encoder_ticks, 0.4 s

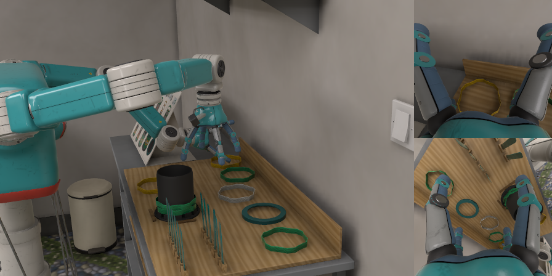R joints 94 66 -84 93 -75 86 136, 495 -288 1057, 0 0 -100, 0 100 0, 126, tips 0 -73 123, 72 0 123, 0 72 123, -72 0 123. L joints 79 30 -109 69 -4 -63 -96, 713 197 938, 98 14 -14, 20 -69 70, 126, tips 0 93 108, 94 0 110, 0 -93 110, -95 0 109. Torso joints 469. Base. Camera 60 -1533 1492, 31 91 -29, 94 -34 -4
3116,2795,1095,3110,1189,3026,3595,126,0,-73,123,72,0,123,0,72,123,-72,0,123,2949,2385,811,2837,2000,1328,953,126,0,93,108,94,0,110,0,-93,110,-95,0,109,469,0,0,2048

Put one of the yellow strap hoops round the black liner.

3116,2794,1095,3110,1189,3027,3595,126,0,-73,123,72,0,123,0,72,123,-72,0,123,2934,2378,809,2816,1986,1337,964,126,0,90,111,91,0,112,0,-90,112,-91,0,111,469,0,0,2048
